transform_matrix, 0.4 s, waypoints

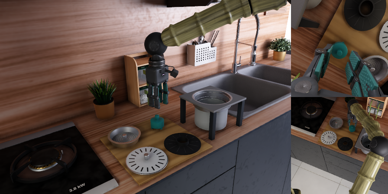R 907 -193 130, -1 0 -100, 0 100 0, 42. Camera 370 449 507, 63 -67 -39, -74 -67 -6
matrix: -1.000 0.001 -0.008 0.907 0.001 1.000 0.003 -0.193 0.008 0.003 -1.000 0.130; gripper: 0.042

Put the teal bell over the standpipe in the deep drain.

matrix: -1.000 0.000 0.000 0.917 0.000 1.000 0.000 -0.191 0.000 0.000 -1.000 0.064
